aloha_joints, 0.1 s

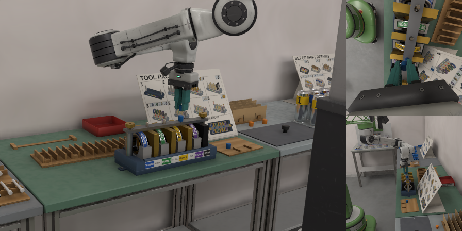R joints -46 72 97 119 -71 -93 -2, 667 -99 196, 0 0 -100, 95 32 0, 18. Torso joints 586. Base. Camera -594 866 584, 78 -57 -26, -58 -81 5
[-0.800, 1.253, 1.692, 2.072, -1.234, -1.617, -0.039, 0.19, 0.586, 0.000, 0.000, 0.000]

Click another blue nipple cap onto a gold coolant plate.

[-0.932, 1.265, 1.707, 2.075, -1.239, -1.603, 0.035, 0.00, 0.586, 0.000, 0.000, 0.000]
